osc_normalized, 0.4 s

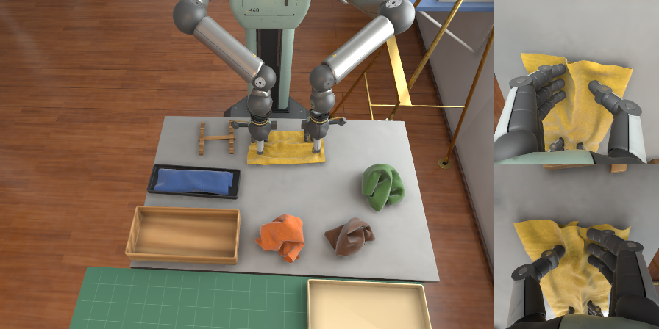R 574 -21 799, -4 -1 -100, -100 -7 4, 33, tips 0 -27 144, 23 23 147, 0 24 146, -23 24 146. L 562 173 798, -2 1 -100, 100 7 -2, 35, tips 0 27 144, 23 -24 147, 0 -25 146, -23 -23 147. Base. Camera 1346 13 1870, -54 -6 -84, -5 100 -4

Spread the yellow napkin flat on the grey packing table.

[-0.090, -0.001, -0.001, 0.000, 0.000, 0.000, 0.42, 0.000, 0.000, 0.000, 0.000, 0.000, 0.000, 0.000, 0.000, 0.000, 0.000, 0.000, 0.000, -0.080, 0.001, -0.001, 0.000, 0.000, 0.000, 0.43, 0.000, 0.000, 0.000, 0.000, 0.000, 0.000, 0.000, 0.000, 0.000, 0.000, -0.007, -0.003, 0.000, 0.000, 0.000]
